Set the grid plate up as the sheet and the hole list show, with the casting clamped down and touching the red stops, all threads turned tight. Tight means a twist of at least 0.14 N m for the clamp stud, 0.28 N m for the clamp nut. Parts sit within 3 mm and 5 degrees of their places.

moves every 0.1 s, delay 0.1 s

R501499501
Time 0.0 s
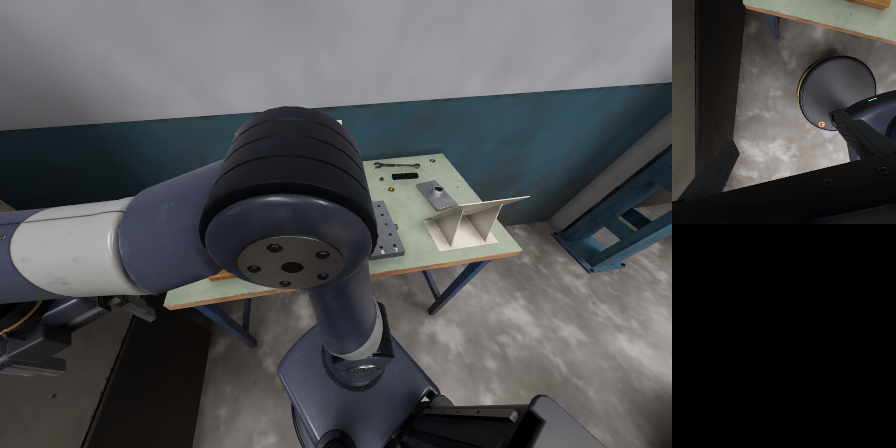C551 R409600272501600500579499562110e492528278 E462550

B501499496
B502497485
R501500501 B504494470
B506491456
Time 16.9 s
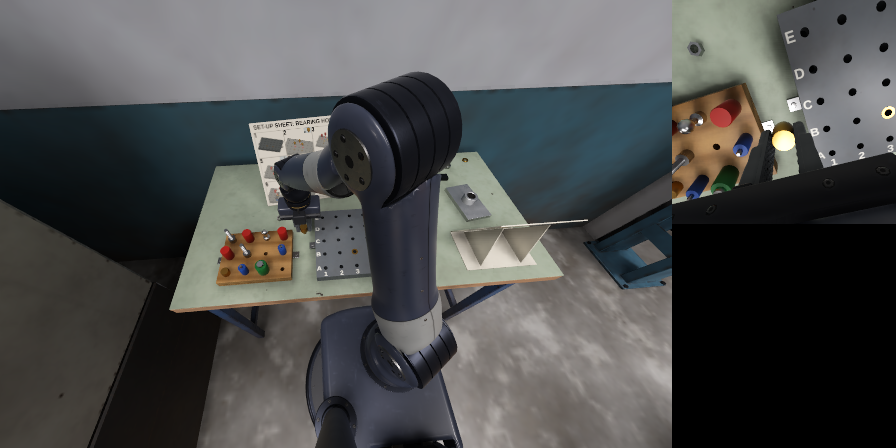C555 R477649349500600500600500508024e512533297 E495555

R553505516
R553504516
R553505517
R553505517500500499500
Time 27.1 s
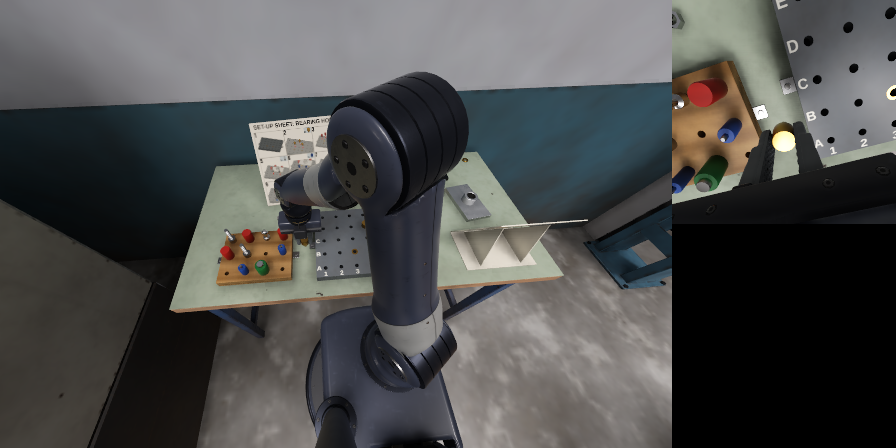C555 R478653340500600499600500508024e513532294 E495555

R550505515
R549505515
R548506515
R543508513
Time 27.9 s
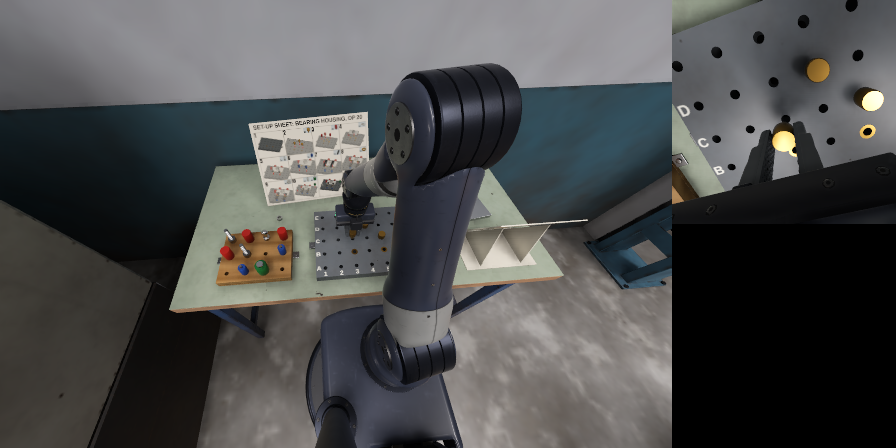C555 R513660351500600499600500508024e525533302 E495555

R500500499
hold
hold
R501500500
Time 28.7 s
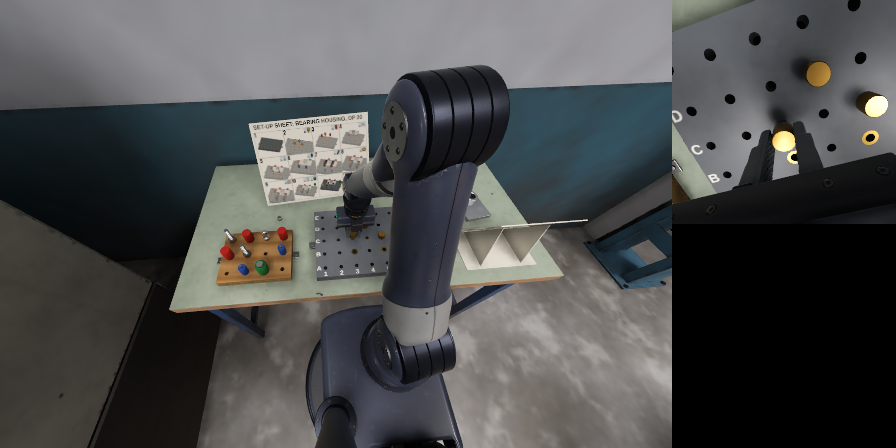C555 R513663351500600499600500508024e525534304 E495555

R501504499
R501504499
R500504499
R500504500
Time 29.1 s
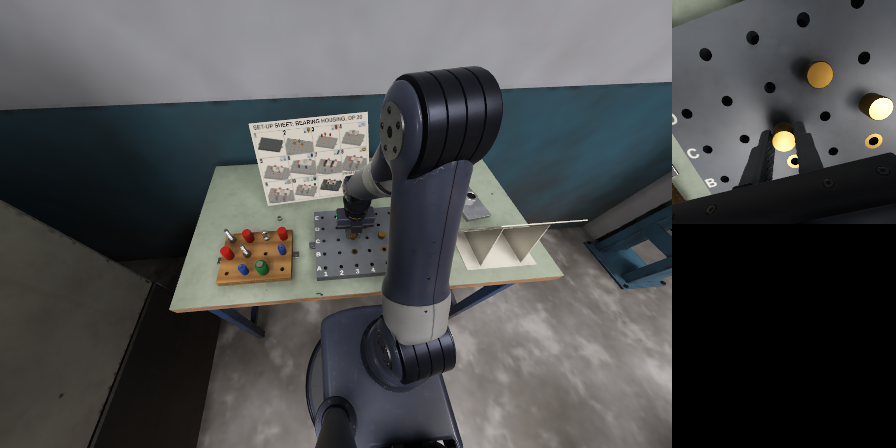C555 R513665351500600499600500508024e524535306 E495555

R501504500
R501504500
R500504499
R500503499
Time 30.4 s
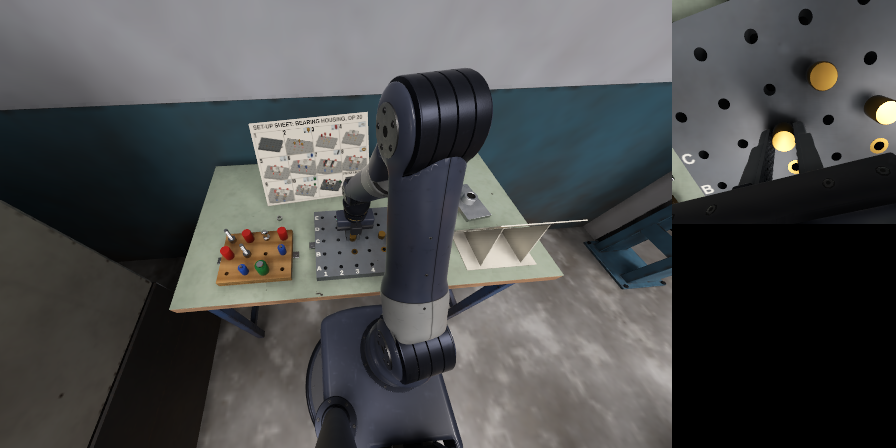C555 R513667351501600499600499508026e524536308 E495555

R500499499
R500498499
R501491499500500501500
R500483499
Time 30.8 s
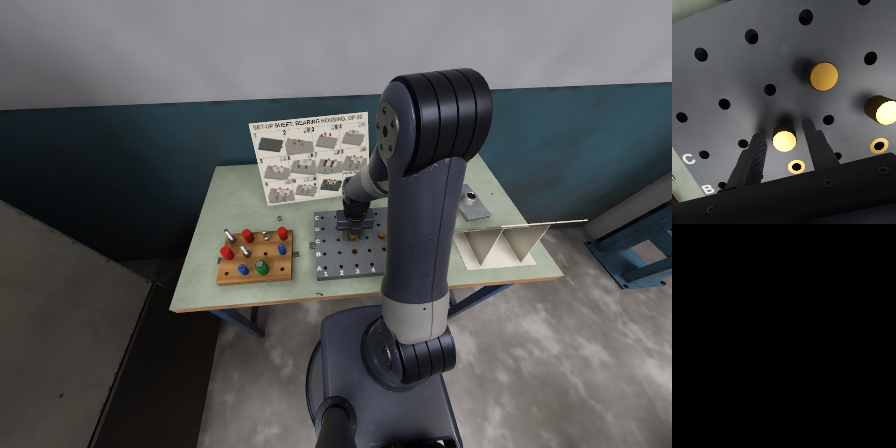C555 R513667351501600499600499508043e524536308 E495555

R490479499
R478481500
R466484501
R457488501
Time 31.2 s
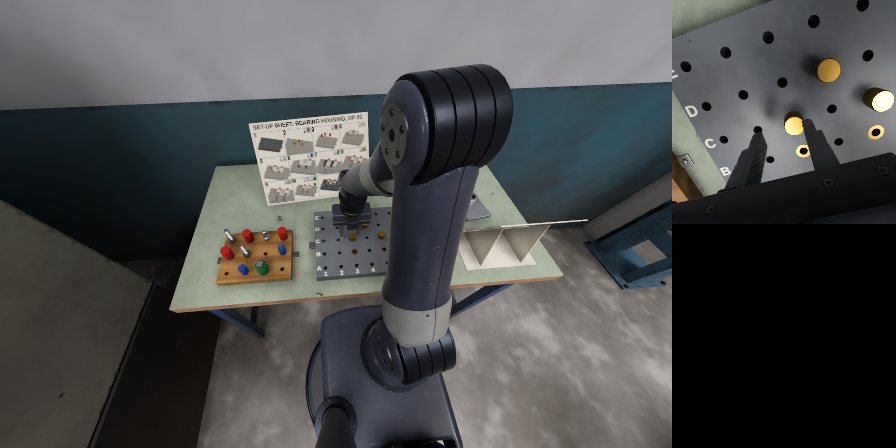C555 R508659351500600499600500508043e523533302 E495555

R453490501
R453490502
R451490502
R451491501
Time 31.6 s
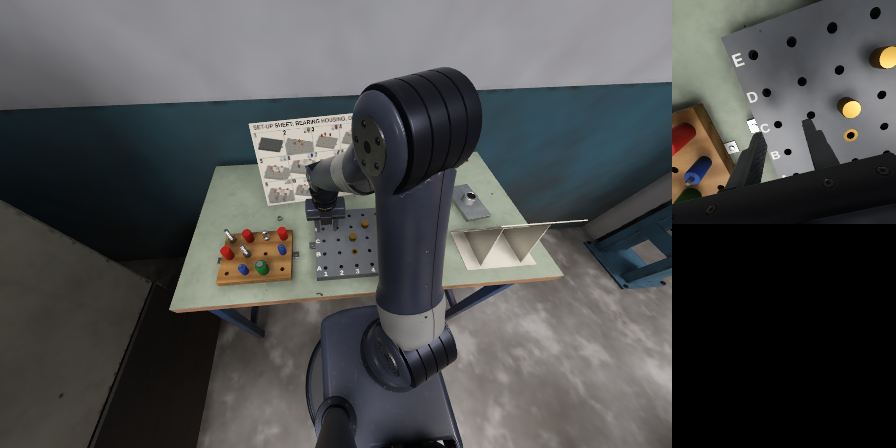C555 R489654352500600499600500508043e516534301 E495555

R452491501
R453493501
R455499501500500500500
R457506502
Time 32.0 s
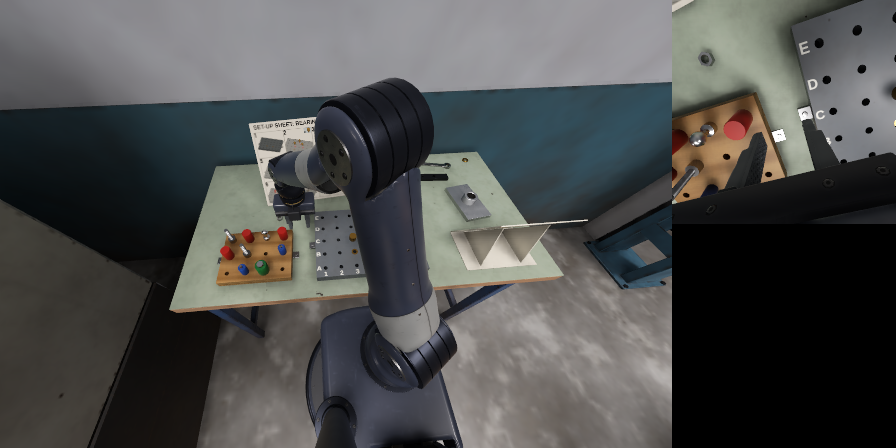C555 R467651353501600499600499508043e507537302 E495555

R470517501
R485526500
R496526500
R500519500
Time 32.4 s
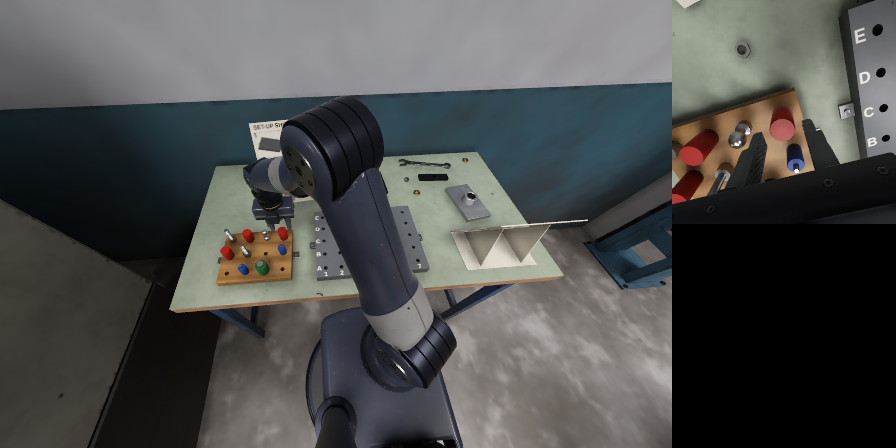C555 R454658353501600499600499508043e497544306 E495555

R501511499
hold
hold
hold
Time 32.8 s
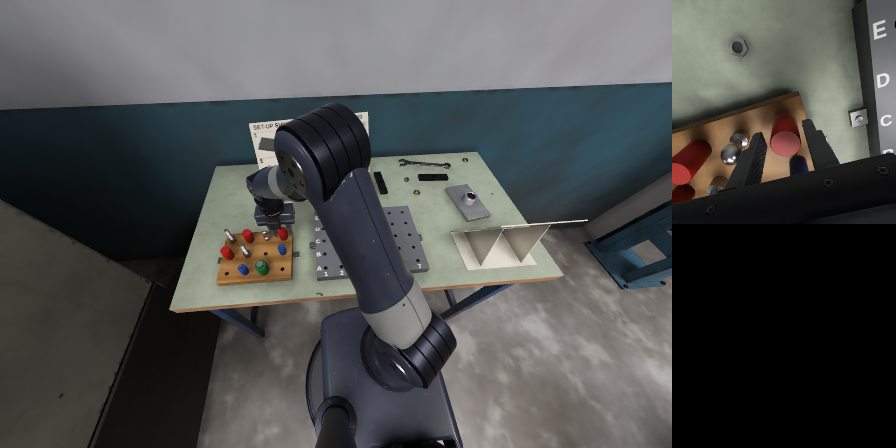C555 R453663353501600499600499508043e495546309 E495555

R501499500
hold
R502499500
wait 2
R501499500
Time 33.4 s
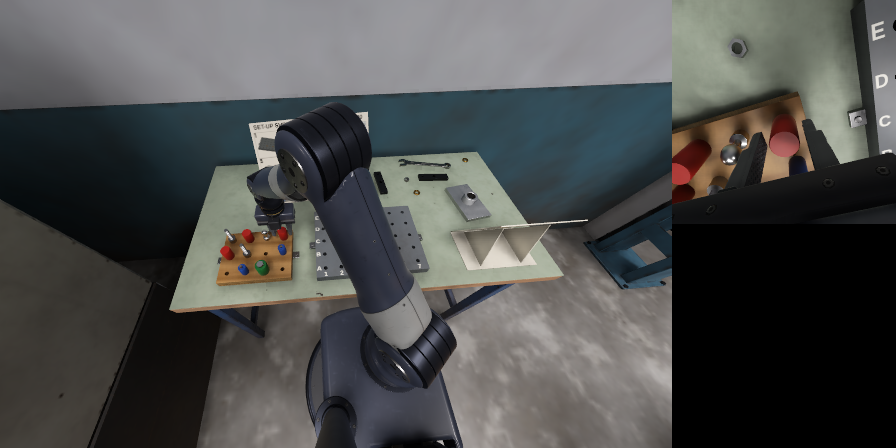C555 R454663354501600499600499508043e495546309 E495555

hold
R501499499500500500460
R501499499500500500460
R501499499501500500460
hold
R501498500
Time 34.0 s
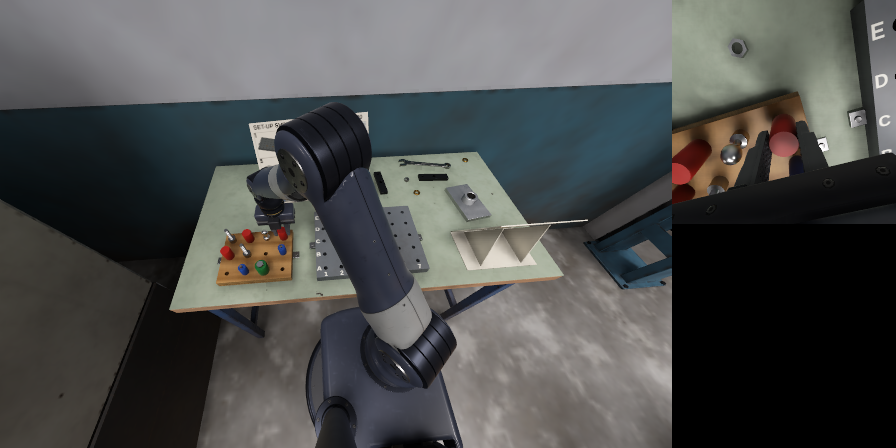C555 R454663353501600500600499508030e495546308 E495555

R501488500
R503476500
R512472503
R523475506
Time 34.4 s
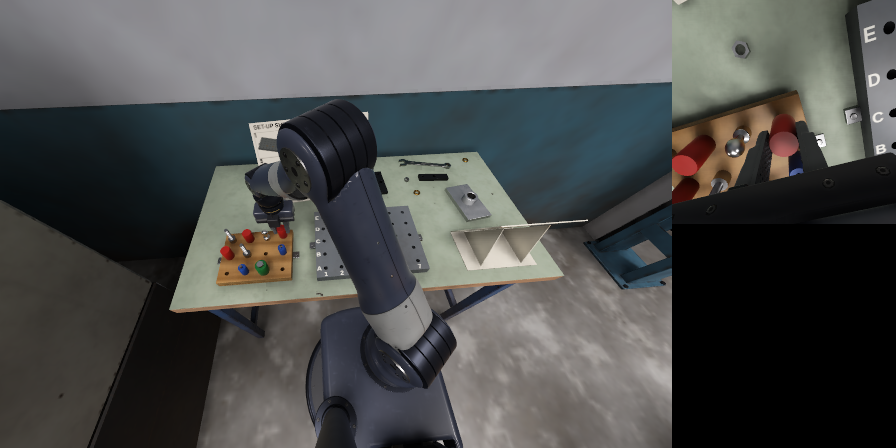C556 R454658354501600500600499508029e497544306 E495555

R537483510
R546492513
R550497515
R550499514
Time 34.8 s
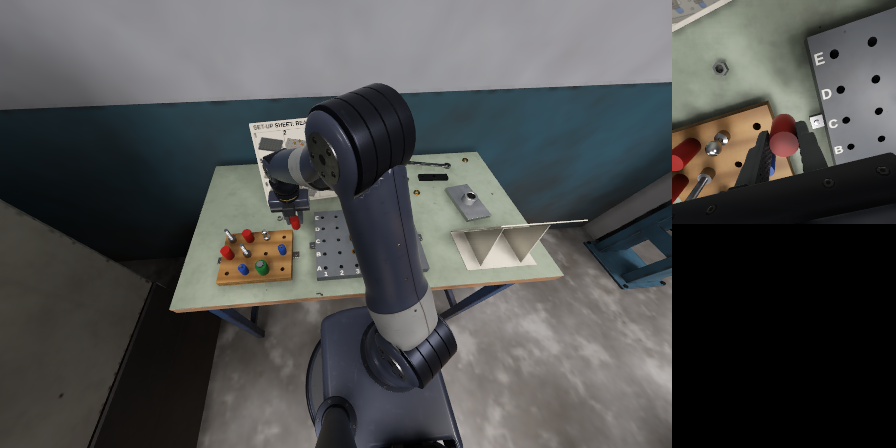C555 R468651358500600500600500508029e507539305 E495555

R550499514
R550499514500500500500
R551499514
R550499514
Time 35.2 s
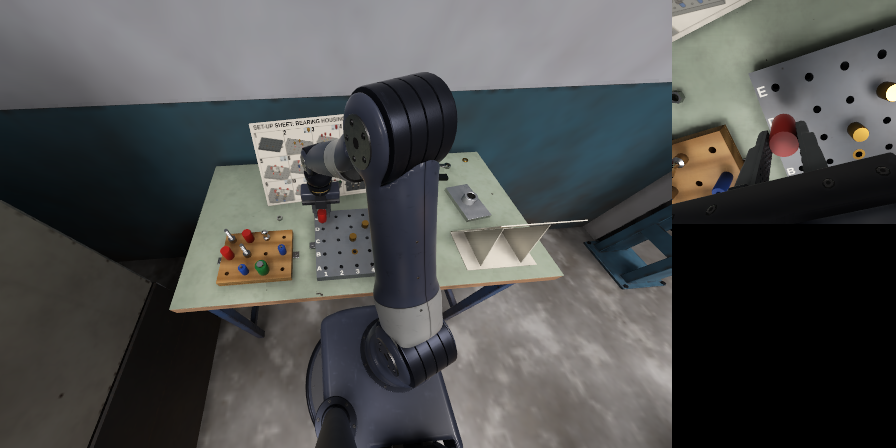C556 R490652365500600500600500508029e516537306 E495555

R550499514
R550499514
R550499514
R550500515
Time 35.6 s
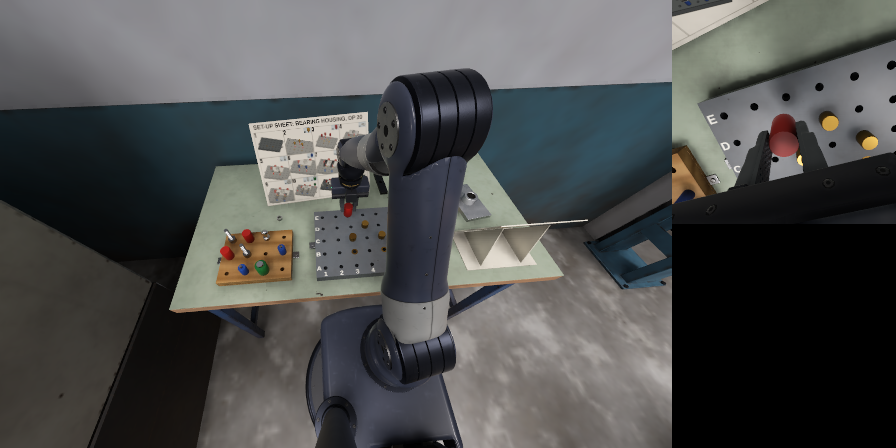C556 R512652371500600500600500508029e525536309 E495555

R547502513
R543504512
R528508508
R515512504
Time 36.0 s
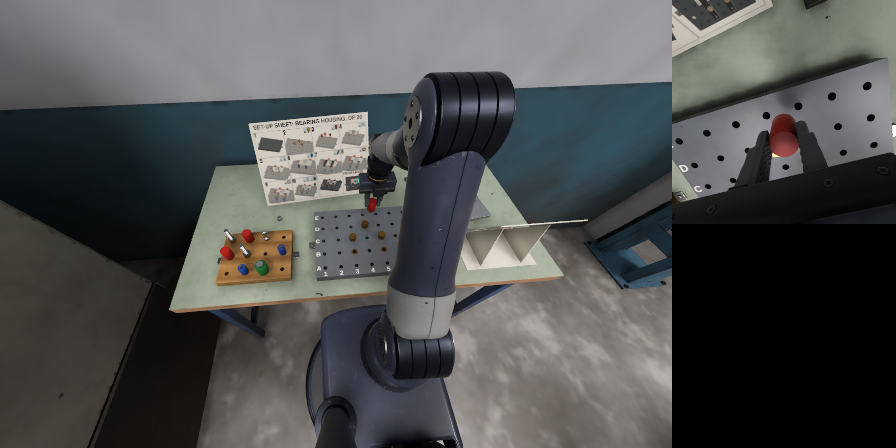C556 R532653377500600500600500508029e533538313 E495555

R505508501
hold
hold
hold
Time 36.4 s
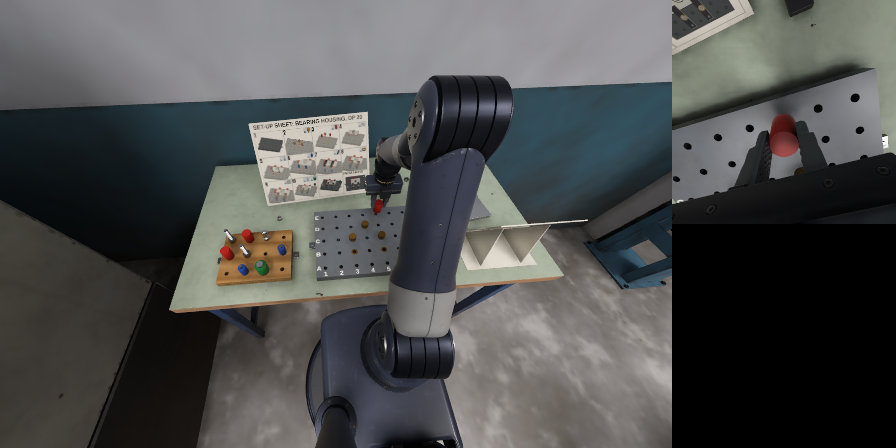C556 R536657378500600500600500508029e535540316 E495555

R500499499
R499499498
hold
hold
R500499499
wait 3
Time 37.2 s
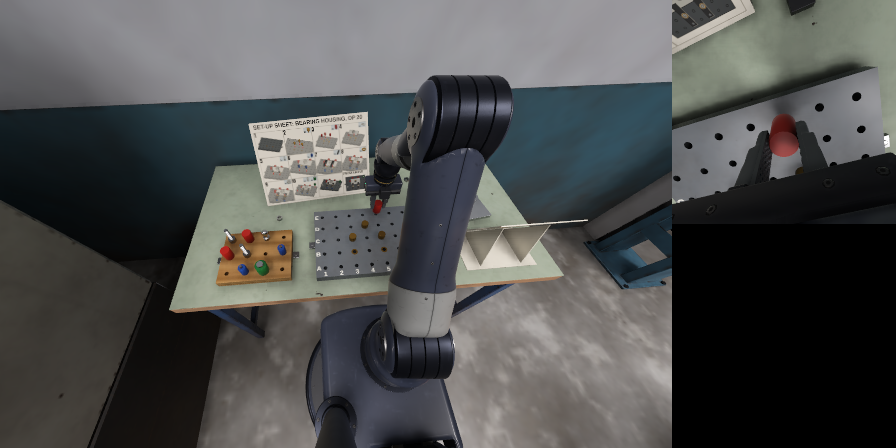C556 R536657378500600500600500508029e535540316 E495555

R501500499
R501502499
R500503499
R500503500
R500503500
